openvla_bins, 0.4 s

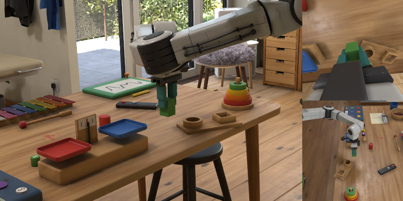R 52 7 1623, 3 96 28, 69 -22 69, 37. Camera 549, -4 -96 -27

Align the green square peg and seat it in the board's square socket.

195 120 142 130 171 141 74
